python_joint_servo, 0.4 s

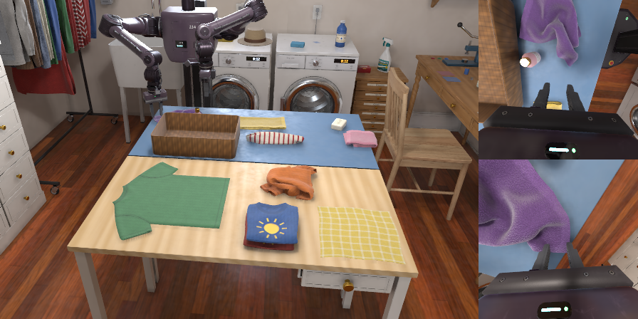R joints 105 24 -121 98 -64 10 131, 475 -103 21, 0 0 -100, 53 -85 0, 33. L joints 126 34 -123 108 -71 24 70, 468 159 147, 0 1 -100, -100 0 0, 33. Torso joints 663. Base. Camera 2287 490 870, -85 -8 -51, -10 100 0
right.servo_j([1.834, 0.418, -2.110, 1.718, -1.114, 0.176, 2.288])
right.gripper.move(0.033)
left.servo_j([2.193, 0.590, -2.141, 1.880, -1.233, 0.415, 1.219])
left.gripper.move(0.033)
torso.move(0.663)
base.move(0.000, 0.000, 0.000)

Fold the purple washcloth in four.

right.servo_j([1.825, 0.422, -2.112, 1.722, -1.106, 0.159, 2.295])
right.gripper.move(0.031)
